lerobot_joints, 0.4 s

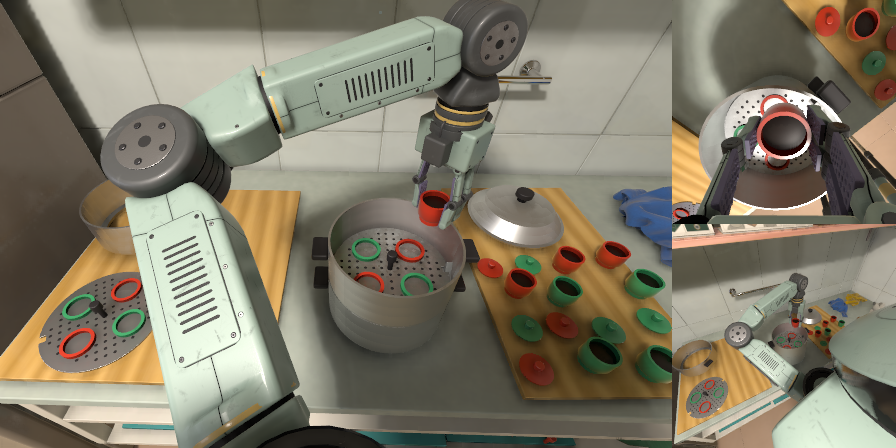R joints -28 109 71 104 66 102 -28, 616 -217 222, 0 -1 -100, -82 -58 0, 49. Torso joints 606. Base. Camera 238 -10 560, 72 -9 -69, -12 -99 0
{"j1.pos": -27.5, "j2.pos": 109.1, "j3.pos": 70.6, "j4.pos": 104.3, "j5.pos": 66.3, "j6.pos": 102.4, "j7.pos": -28.1, "grip.pos": 41, "t1.pos": 606.1, "forward.pos": 0.0, "left.pos": 0.0, "turn_left.pos": 0.0}

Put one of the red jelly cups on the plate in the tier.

{"j1.pos": -31.1, "j2.pos": 104.4, "j3.pos": 74.2, "j4.pos": 109.9, "j5.pos": 71.0, "j6.pos": 99.3, "j7.pos": -25.9, "grip.pos": 36, "t1.pos": 605.9, "forward.pos": 0.0, "left.pos": 0.0, "turn_left.pos": 0.0}
